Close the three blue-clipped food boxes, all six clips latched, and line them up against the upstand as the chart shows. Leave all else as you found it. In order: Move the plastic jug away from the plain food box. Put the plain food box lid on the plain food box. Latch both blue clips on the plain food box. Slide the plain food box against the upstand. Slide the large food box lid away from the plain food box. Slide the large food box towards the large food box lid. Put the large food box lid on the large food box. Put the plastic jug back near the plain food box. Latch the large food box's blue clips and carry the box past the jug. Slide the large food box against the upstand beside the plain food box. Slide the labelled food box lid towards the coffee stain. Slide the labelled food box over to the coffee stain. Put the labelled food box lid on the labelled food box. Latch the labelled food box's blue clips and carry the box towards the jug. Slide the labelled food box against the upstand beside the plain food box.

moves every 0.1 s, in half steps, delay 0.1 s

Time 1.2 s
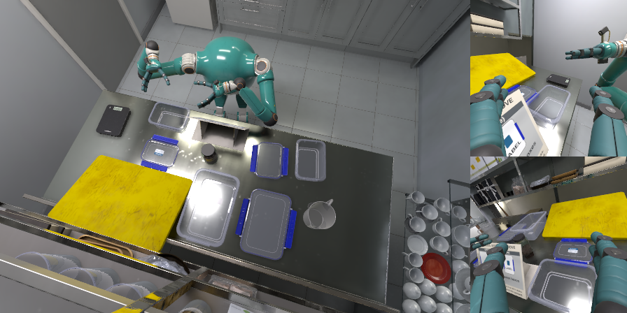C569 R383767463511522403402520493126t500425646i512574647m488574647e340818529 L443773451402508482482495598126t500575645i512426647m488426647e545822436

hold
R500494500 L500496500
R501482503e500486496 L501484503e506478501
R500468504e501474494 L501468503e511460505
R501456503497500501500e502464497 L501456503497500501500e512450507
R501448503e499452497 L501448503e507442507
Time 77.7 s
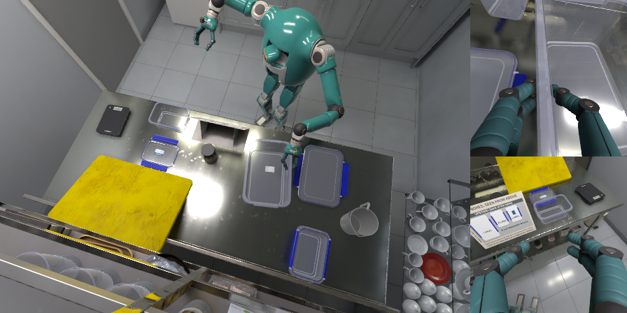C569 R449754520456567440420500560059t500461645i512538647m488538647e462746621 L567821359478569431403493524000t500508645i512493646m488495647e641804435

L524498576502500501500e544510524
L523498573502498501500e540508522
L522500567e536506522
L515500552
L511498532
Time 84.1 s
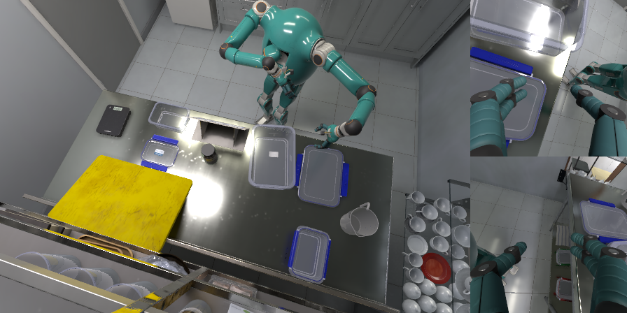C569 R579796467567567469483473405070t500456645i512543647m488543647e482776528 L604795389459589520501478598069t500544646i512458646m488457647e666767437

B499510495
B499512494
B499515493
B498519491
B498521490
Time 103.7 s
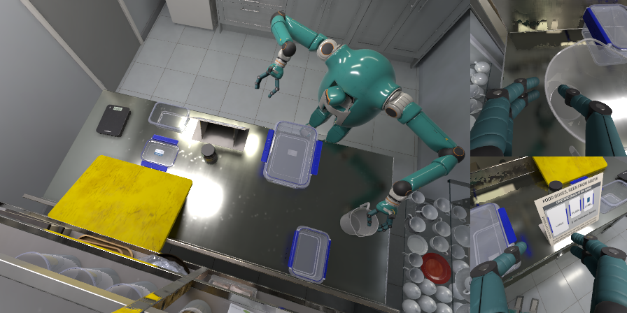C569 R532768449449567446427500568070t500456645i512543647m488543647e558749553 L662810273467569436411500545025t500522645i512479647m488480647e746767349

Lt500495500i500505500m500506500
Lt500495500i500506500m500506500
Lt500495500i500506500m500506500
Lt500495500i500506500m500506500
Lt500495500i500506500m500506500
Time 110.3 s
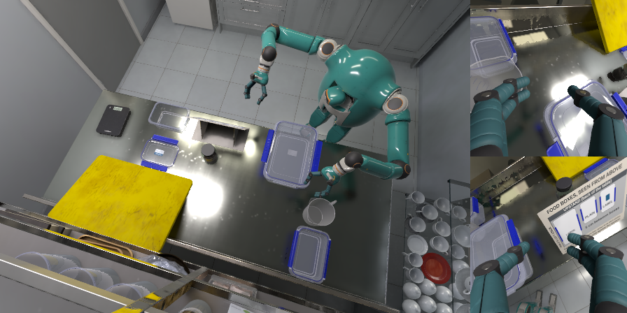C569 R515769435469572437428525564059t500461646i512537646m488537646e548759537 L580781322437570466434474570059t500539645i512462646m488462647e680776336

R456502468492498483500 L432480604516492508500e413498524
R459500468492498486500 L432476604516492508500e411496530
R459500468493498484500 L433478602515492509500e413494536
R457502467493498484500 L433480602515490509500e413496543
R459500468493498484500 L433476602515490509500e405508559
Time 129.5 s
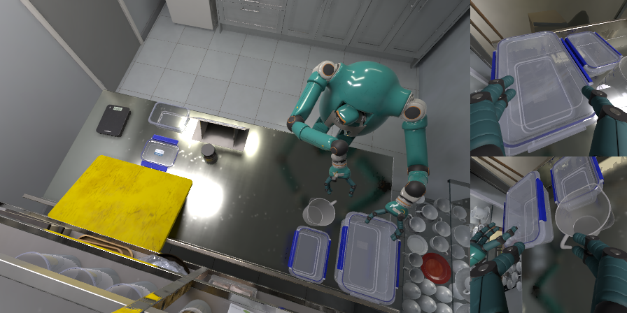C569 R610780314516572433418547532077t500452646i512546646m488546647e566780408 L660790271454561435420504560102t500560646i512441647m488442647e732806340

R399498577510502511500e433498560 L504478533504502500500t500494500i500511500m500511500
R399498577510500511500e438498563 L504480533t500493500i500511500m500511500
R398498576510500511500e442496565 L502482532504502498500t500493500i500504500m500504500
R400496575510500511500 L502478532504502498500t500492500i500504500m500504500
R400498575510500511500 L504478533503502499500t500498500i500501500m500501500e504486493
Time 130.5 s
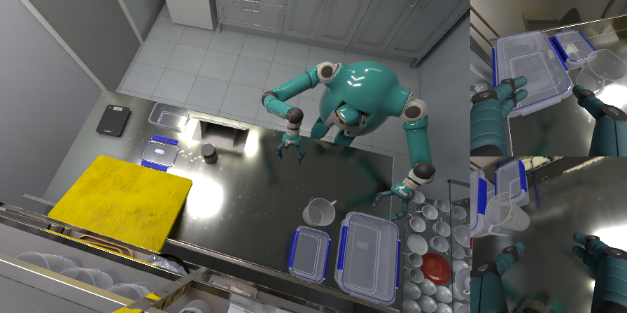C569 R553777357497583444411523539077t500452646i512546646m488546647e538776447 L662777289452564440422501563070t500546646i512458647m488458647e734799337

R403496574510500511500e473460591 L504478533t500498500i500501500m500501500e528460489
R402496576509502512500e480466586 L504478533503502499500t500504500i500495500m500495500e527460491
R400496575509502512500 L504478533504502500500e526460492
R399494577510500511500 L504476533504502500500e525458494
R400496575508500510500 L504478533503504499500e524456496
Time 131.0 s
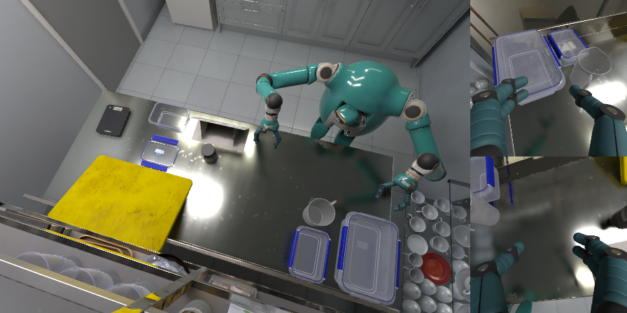C569 R526775379487587452409510541077t500452646i512546646m488546647e534768469 L663770298452566442423500564068t500543645i512458646m488458646e741787335

R400496575507502511500 L505478531504504498500e524456496
R403496574509502512500 L505478531e523454497
R413494566507500511500 L504480528503502499500e523456500
R430498553506500509500 L503484523e522460502
R451500538506502506500 L501490514e517468503
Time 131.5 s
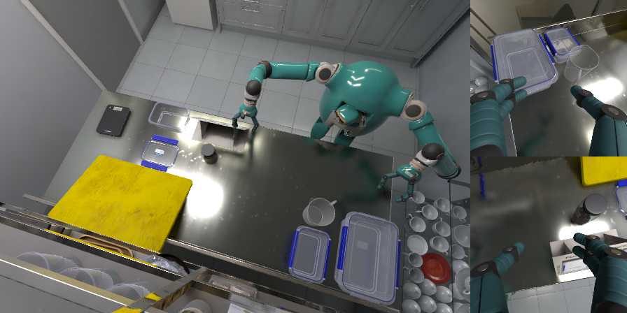C569 R500774399479588457409498541077t500452646i512546646m488546647e534763483 L664764307451568445425500566069t500544645i512458646m488458646e747775334

R470498522 L499492509502500501500e512480503
R486500508501500503500
L500502500
hold
hold
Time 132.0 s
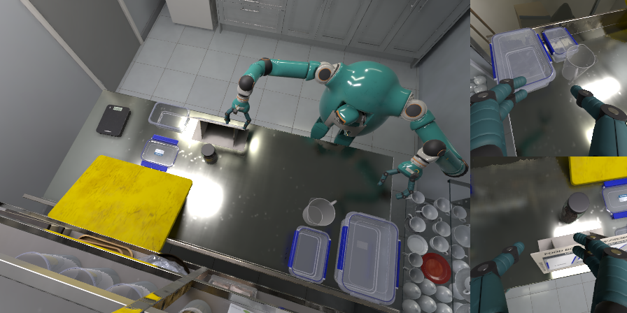C569 R494774403476588459409495541077t500452646i512546646m488546647e534762484 L664763309451568445425499566069t500544645i512458646m488458646e749772335

hold
B500499500
B500497501
L500500500 B499495502
B499493503
B499491504
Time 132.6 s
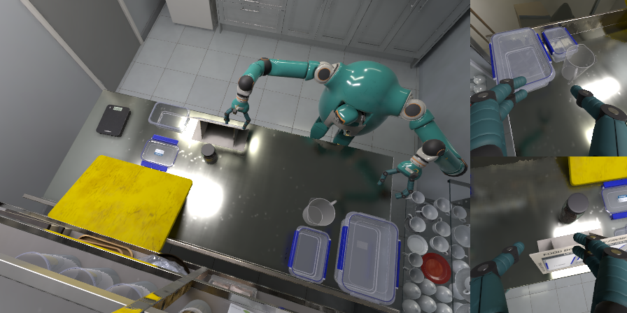C569 R493774403477588459409495541077t500452646i512546646m488546647e533762484 L664763310451568445425499566069t500544645i512458646m488458646e748773336

B499489505
B499488505
B498486505
B498484506
B498482508
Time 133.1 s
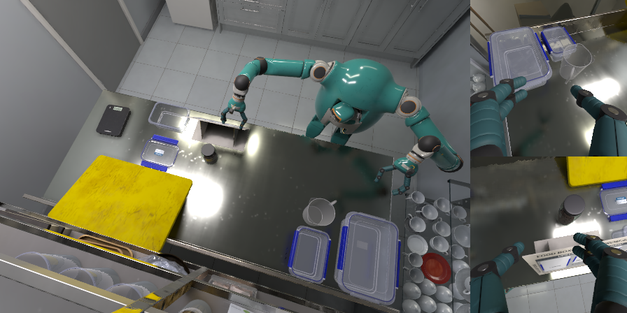C569 R488774404477588459408495539077t500452646i512546646m488546647e526762486 L661763314452568444423499564069t500544645i512458646m488458646e744773342

B498480508
B498479509
B498477509
B497476510
B497474511
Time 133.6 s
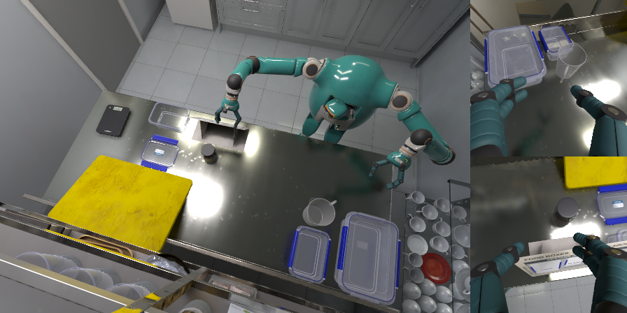C569 R480774405479588458407495536077t500452646i512546646m488546647e515762489 L655763322454568443421499561069t500544645i512458646m488458646e738773353

B497472511
B497471511
B497470512
B497469513
B497467514
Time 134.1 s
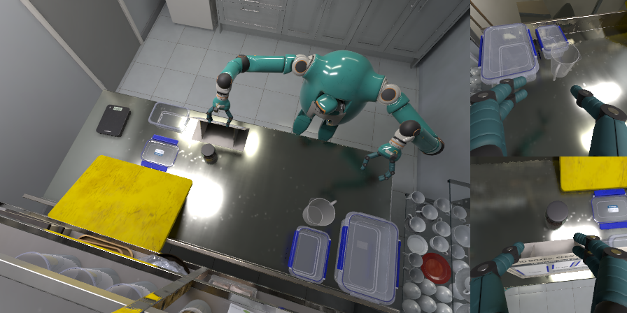C569 R469774406481588457405495532077t500452646i512546646m488546647e500762491 L648763331457568441418499558069t500544645i512458646m488458646e729773366

R499500502 B497467514
B496465514
B496465514
B496464515
B496463515
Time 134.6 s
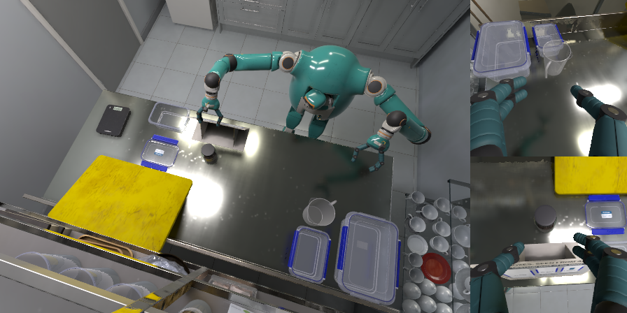C569 R456774407483588456404495526077t500452646i512546646m488546647e482762494 L639763342460568438415499553069t500544645i512458646m488458646e718773381

B496462515
B497462515
B497461516
B496460516
B496460516
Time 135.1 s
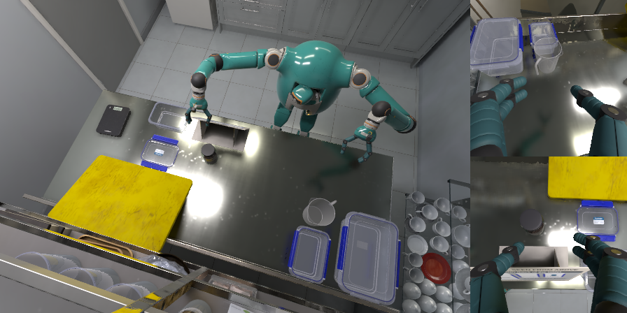C569 R441774407486588455402495520077t500452646i512546646m488546647e462762495 L628763353464568436412499548069t500544645i512458646m488458646e705773397

B496460516
B496460517
B496460517
B496460516
B496460516
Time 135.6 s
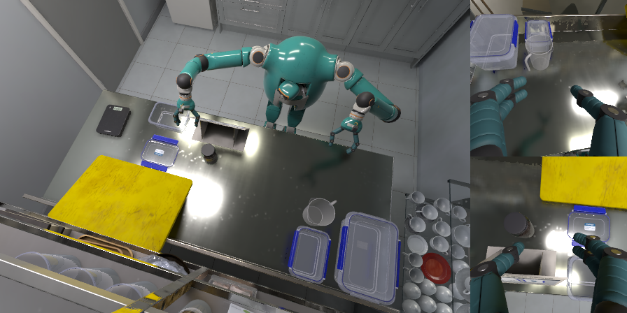C569 R426774406489588454401495514077t500452646i512546646m488546647e442762495 L616763364468568434409499542069t500544645i512458646m488458646e690773412

B496461516
B496461516
B496461516
B496462516
B496463515
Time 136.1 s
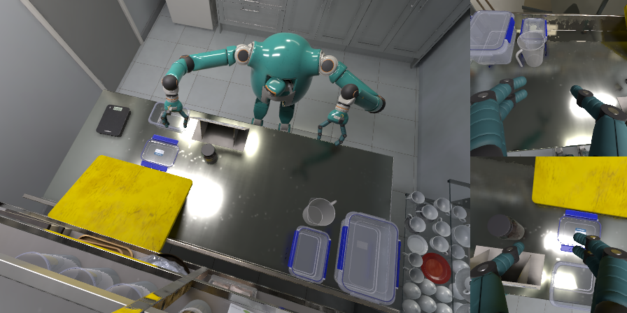C569 R411774404492588454400495508077t500452646i512546646m488546647e421762494 L603763374473568432407499536069t500544645i512458646m488458646e674773427

B496463515
B497464515
B497465514
B496466513
B496467513
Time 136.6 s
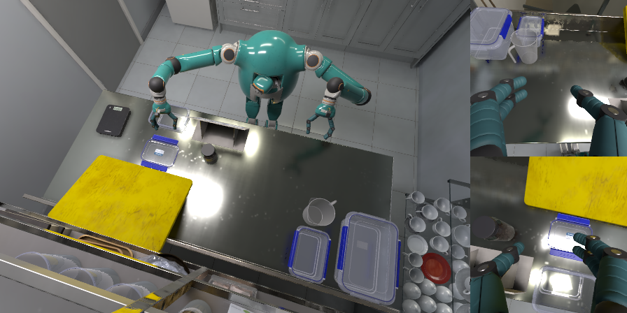C569 R398774401494588453400495502077t500452646i512546646m488546647e403762492 L591763382476568431405499531069t500544645i512458646m488458646e659773439

B497468514
B497469513
B497470512
B497472511
B497473511
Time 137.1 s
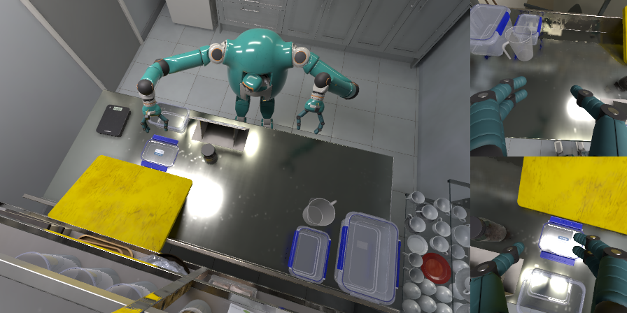C569 R387774399497588453400495498077t500452646i512546646m488546647e388762489 L581763389480568429404499527069t500544645i512458646m488458646e646773449

B497474511
B498476510
B498478509
B498479508
B498481508
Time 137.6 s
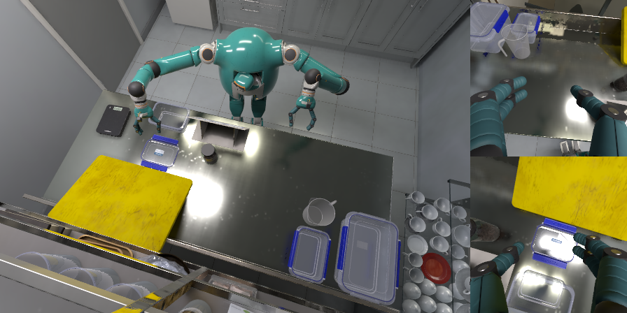C569 R378774396498588453400495494077t500452646i512546646m488546647e376762487 L573763393482568429403499523069t500544645i512458646m488458646e635773456

B498483507
B498485506
B498486505
B499488505
B499490505
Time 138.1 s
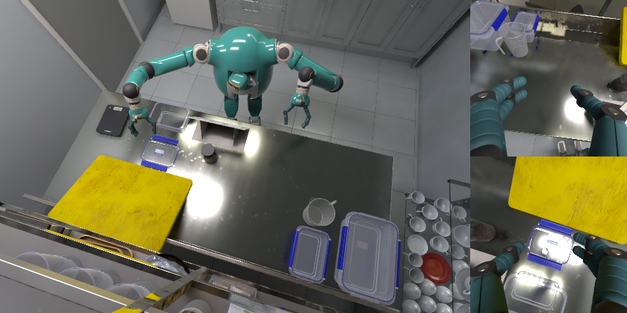C569 R373774394500588453400495491077t500452646i512546646m488546647e368762485 L567763396484568428402499521069t500544645i512458646m488458646e628773460

B499492504
B499494502
B500496501
B500497501
hold
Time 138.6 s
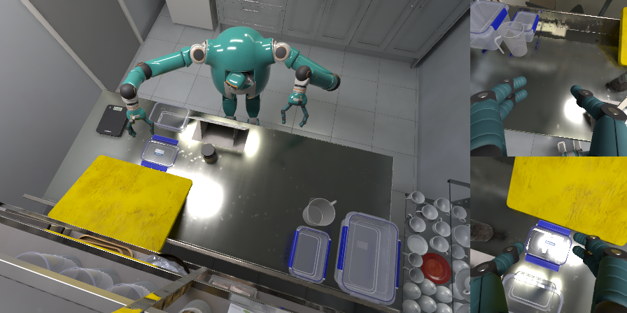C569 R371774394500588453401495491077t500452646i512546646m488546647e365762484 L565763397485568428402499520069t500544645i512458646m488458646e626773462

hold
hold
R500526500
R498558499
R498592499
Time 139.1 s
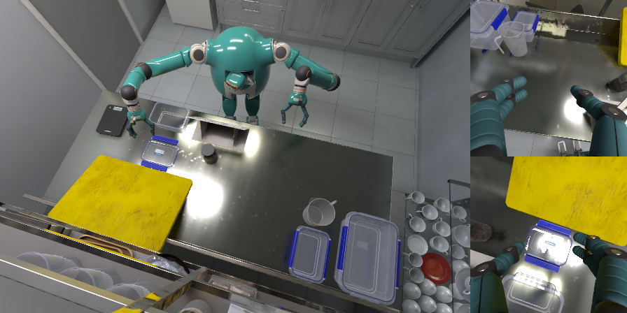C569 R371780393500588453401495490077t500452646i512546646m488546647e365765486 L565763397485568428402499520069t500544645i512458646m488458646e626773462

R496616500
R496628500
R498626499
R498626499
R498628499
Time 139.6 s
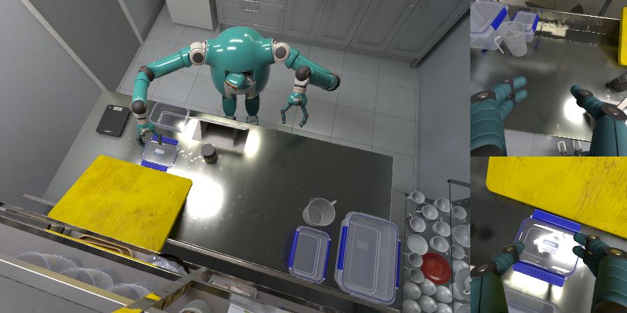C569 R370814393500588453401495491077t500452646i512546646m488546647e364780493 L565763397485568428402499520069t500544645i512458646m488458646e626773462

R497618501
R497604501
R500574500
R500542500
R500518500
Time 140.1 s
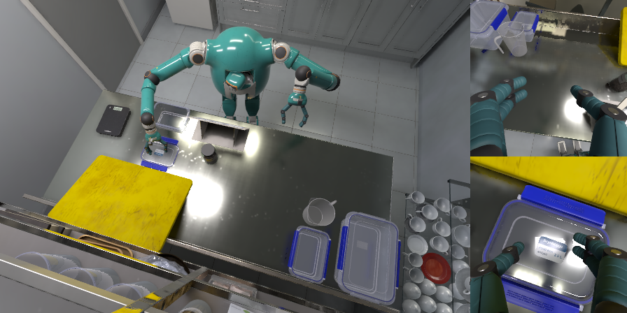C569 R369838393500588453401495491077t500452646i512546646m488546647e366791495 L565763397485568428402499520069t500544645i512458646m488458646e626773462

hold
hold
hold
R500504500
R500514500
R500522500
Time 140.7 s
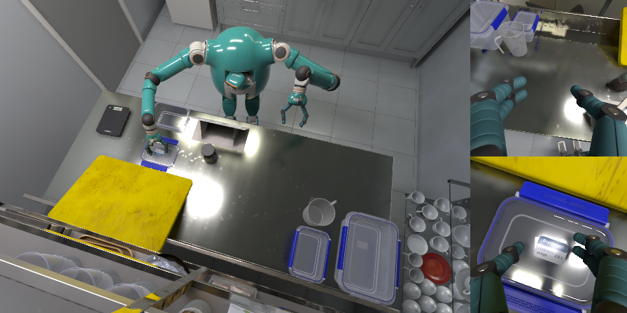C569 R370840393500588453401495491077t500452646i512546646m488546647e367792495 L565763397485568428402499520069t500544645i512458646m488458646e626773462

R500524500
R493526503
R482524510
R462522519m500502501
R437522530t500502500
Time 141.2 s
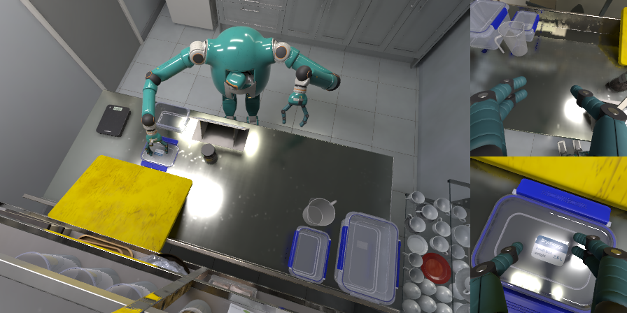C569 R366841394500587451401494491079t500449645i512546646m488543646e366793497 L566764397485568428402499520069t500544645i512458646m488458646e626773462

R422520539t500504500m500505501
R418520542m500507501
R427520535t500505500
R447518526t500505500m500508501
R466518517t500505500m500509502
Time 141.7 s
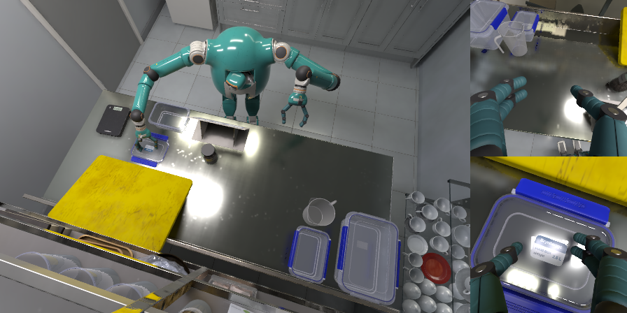C569 R349841402499588452401494490077t500451645i512546646m488544646e364789503 L566763397485568428402499520069t500544645i512458646m488458646e626773462

R482518510t500505500
Rm500508501
R497518505504502498500
hold
Rt500501500
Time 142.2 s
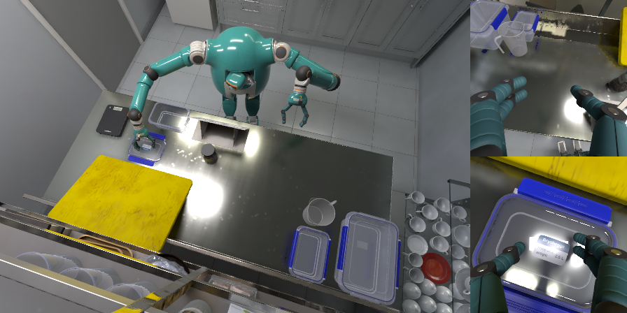C569 R348841403499588452401494491076t500454645i512546646m488548647e364789504 L566763397485568428402499520069t500544645i512458646m488458646e626773462

R495514504t500500501
R495508504
R495490504t500499501
R499466502502502497500t500499500
R513436498502502497500t500498500m500498500
R528418496m500496499
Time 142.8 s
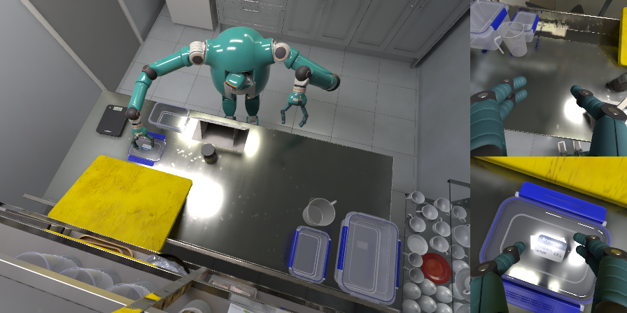C569 R348833403500589454400496492079t500453646i512546646m488552647e363785503 L565763397485568428402499520069t500544645i512458646m488458646e626772462

R546410493t500507499i500491500m500494499
R564408492t500511499i500488500m500489499
R575408492t500510500i500488500m500488500
R585412491t500504500i500495500m500488500
R592426491499500497500t500504500i500496500m500495500
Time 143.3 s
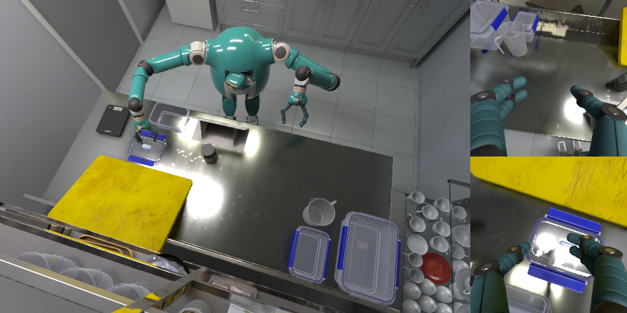C569 R366808401500589454400496492057t500463645i512535646m488538646e361774500 L565763397485568428402499520069t500544645i512458646m488458646e626772462

R600438490t500504500m500495500
R608454491497502498500t500503500m500498500
R617466489493502496500t500510498i500492499m500492499
R622474488491502495500t500503500i500498500m500498500
R622476488493502496500t500509498i500493499m500493499
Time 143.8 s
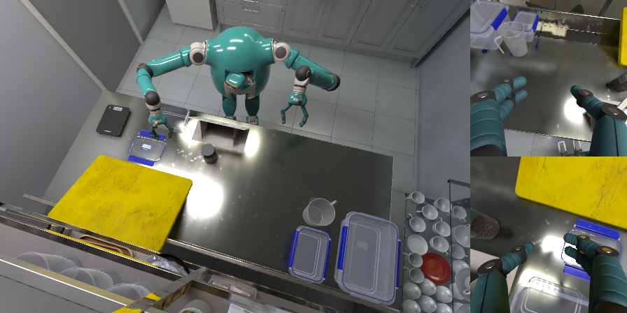C569 R397795398501586449400498494042t500471644i512529646m488531646e364773489 L565763397485568428402499520069t500544645i512458646m488458646e626772462

R624478489493502496500t500496501i500503501m500501501
R622478488493500496500
R624476489493500496500
R622476488493502496500i500502500
R622478488490502496500
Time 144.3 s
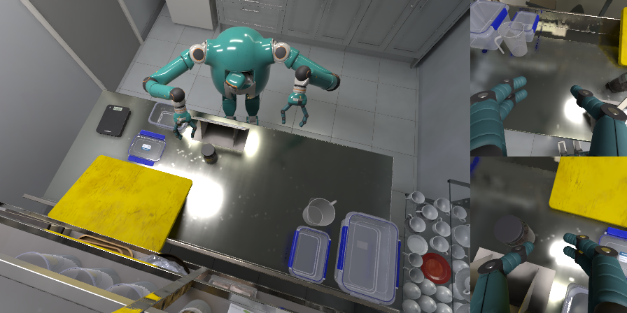C569 R431788395503583444400501496047t500467645i512532647m488531647e376776466 L565763397485568428402499520069t500544645i512458646m488458646e626772462

R624478489490502496500e574496414
R623476491493502496500e582490419
R624476489493502496500e592488422
R622476488493502496500e597486430
R621480490493502496500e601486438
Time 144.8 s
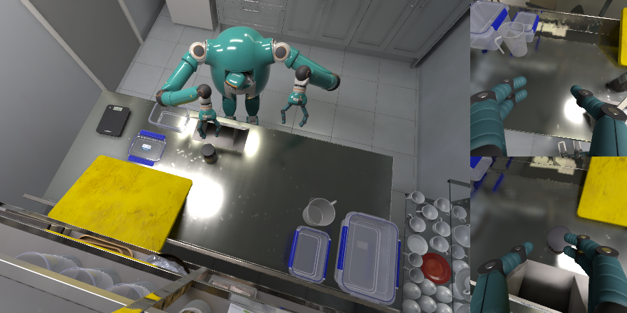C569 R466782392504578438400504498048t500467645i512532647m488531647e400773443 L565763397485568428402499520069t500544645i512458646m488458646e626772462

R622476488490502496500e605480447
R624476489490502496500e609476456
R623476491493500496500e607474467
R623476491493500496500e606472476
R616478491490502496500e603472485
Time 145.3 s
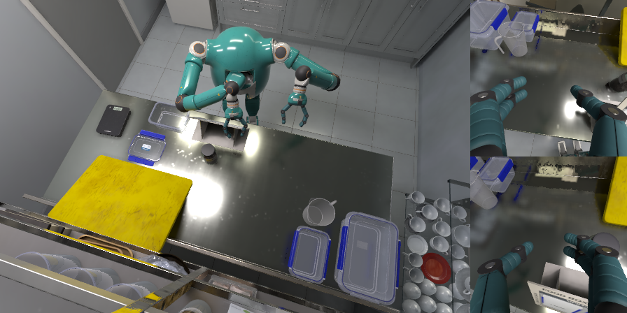C569 R500775388505574433400507499048t500467645i512532647m488531647e431766432 L565763397485568428402499520069t500544645i512458646m488458646e626772462

R600482490492502498500e589476493
R578484491495500497500e569480498
R550490495497500498500e542488500
R524494498497500498500
R510498499
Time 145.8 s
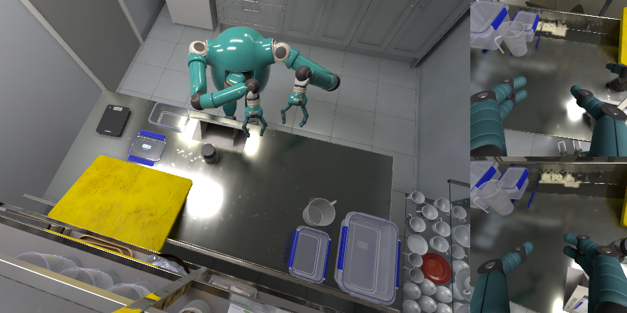C569 R519771387506570429400508500048t500467645i512532647m488531647e447761431 L565763397485568428402499520069t500544645i512458646m488458646e626773462

hold
hold
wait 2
B499498499
B498495498
B497492498
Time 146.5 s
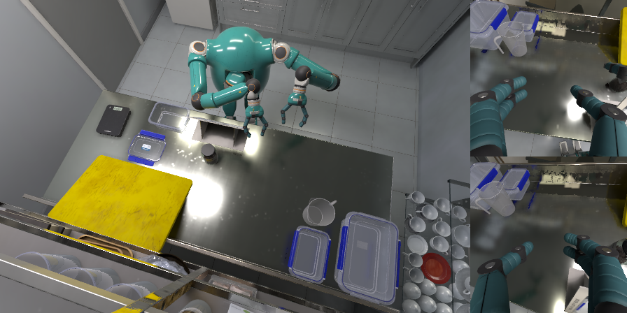C569 R518771387506570429400509500048t500467645i512532647m488531647e446762432 L564763397484568428402499520069t500544645i512458646m488458646e625773462

B497489497
B496487496
B495485495
B494483495
B493481494
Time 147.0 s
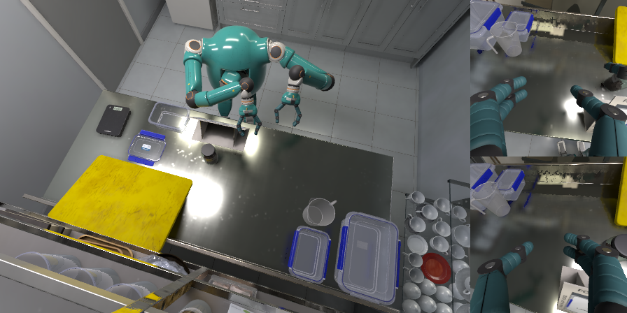C569 R508771389505570429400509502048t500467645i512532647m488531647e438762435 L555763399483568429402499521069t500544645i512458646m488458646e616773463

B492479493
B491476492
B490474492
B490472491
B490471491
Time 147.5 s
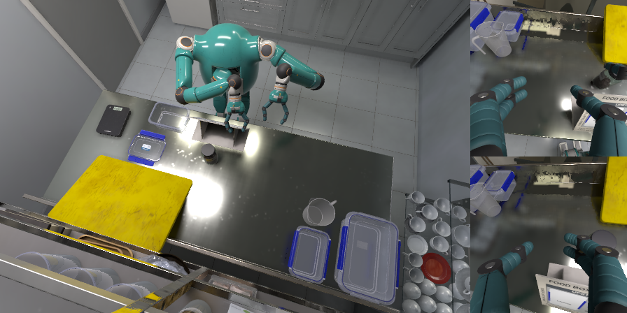C569 R491771395503570429400509505048t500467645i512532647m488531647e422762443 L538763403481568429403499524069t500544645i512458646m488458646e601773465

B489469490
B488467489
B487466489
B487465489
B487464489
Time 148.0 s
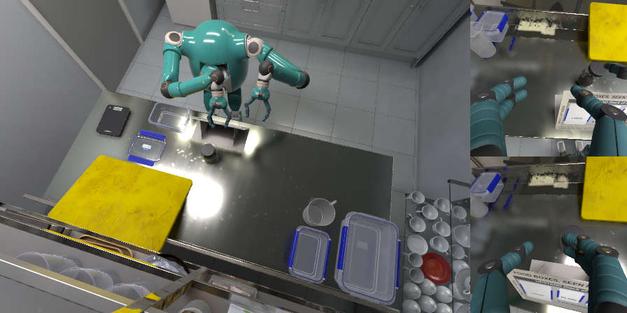C569 R468771403500570429401509509048t500467645i512532647m488531647e401762454 L515763409478568430404499528069t500544645i512458646m488458646e581773468

B487463488
B486462488
B486461488
B486461488
B486462487
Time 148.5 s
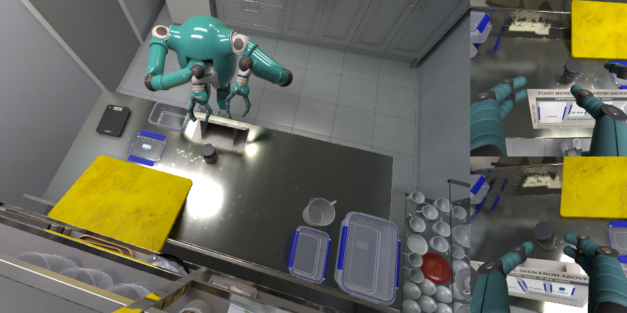C569 R442771413496570429401509514048t500467645i512532647m488531647e377762467 L489763417475568431406499533069t500544645i512458646m488458646e558773473

B486461487
B486461487
B486461488
B486461488
B486462488
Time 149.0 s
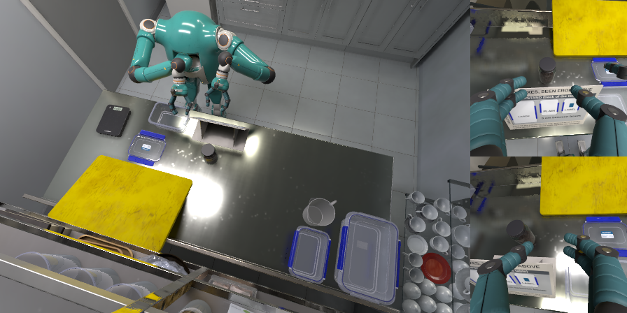C569 R415771425493570429402509518048t500467645i512532647m488531647e353762482 L463763427472568432407499537069t500544645i512458646m488458646e534773479

B486463488
B487464488
B487465489
B487466489
B488467490
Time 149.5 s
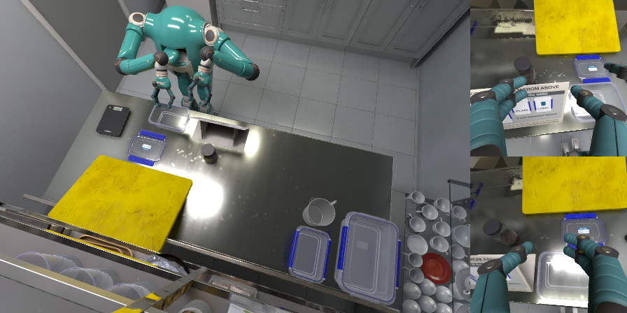C569 R392771437490570429403509523048t500467645i512532647m488531647e332762497 L439763437469568434409499541069t500544645i512458646m488458646e513773486

B489469490
B490471490
B490472491
B491474492
B491476492
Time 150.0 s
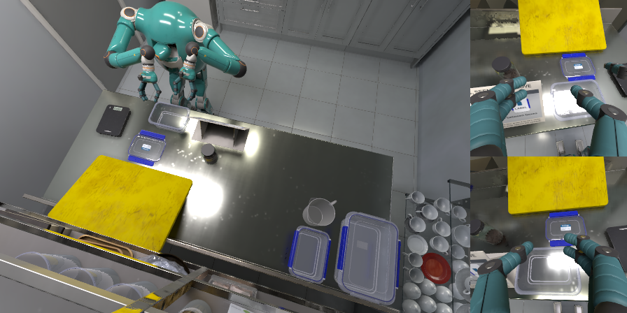C569 R373771447487570430404509526048t500467645i512532647m488531647e316762509 L421763445467568435411499545069t500544645i512458646m488458646e496773492

B492478493
B493480494
B494483495
B494485495
B495487496
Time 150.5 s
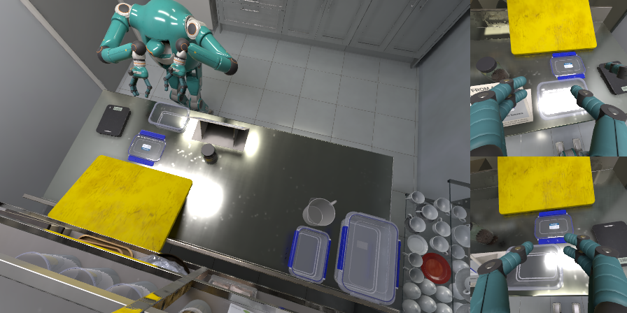C569 R361771454486570430405509528048t500467645i512532647m488531647e305762517 L408763451465568436412499547069t500544645i512458646m488458646e485773496

B496490497
B498492497
B499495498
B499497499
hold
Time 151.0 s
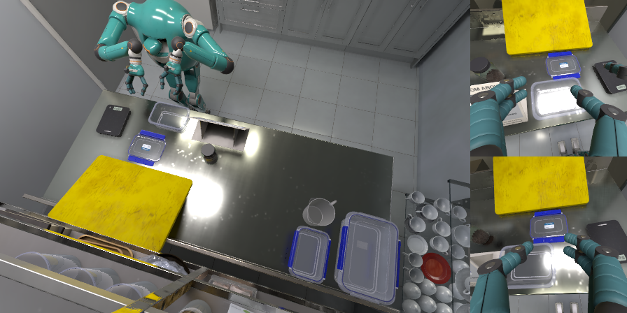C569 R357771457485570430405509529048t500467645i512532647m488531647e301762521 L404763454464568436412499548069t500544645i512458646m488458646e481773498

hold
hold
hold
hold
hold
R502518501
